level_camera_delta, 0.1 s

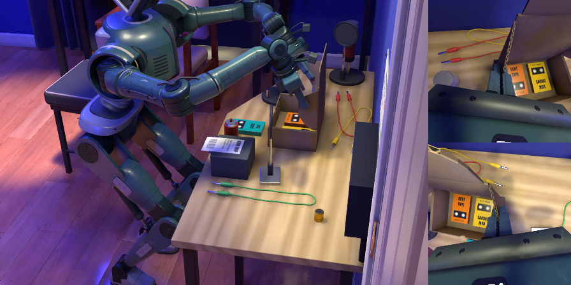R 231 879 1577, 44 90 5, 11 0 -99, 2. L 284 904 1813, 57 72 -39, -57 0 -82, 2. Base. Camera 1848, -2 54 84, 100 4 0

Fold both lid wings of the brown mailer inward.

R497501507500519497498 L493506494499481498498 B500500500
